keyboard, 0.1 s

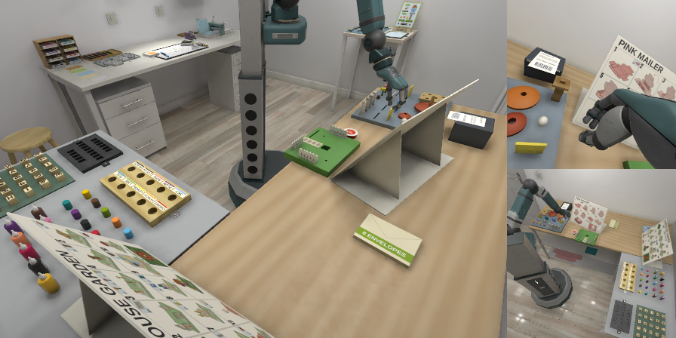R 516 439 939, 17 98 7, 40 -1 -92, 14, tips 15 32 125, 24 61 125, 6 61 125. Base. Camera 1357, -1 62 79, 100 2 0

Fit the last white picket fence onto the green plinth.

B -6 0 3.5
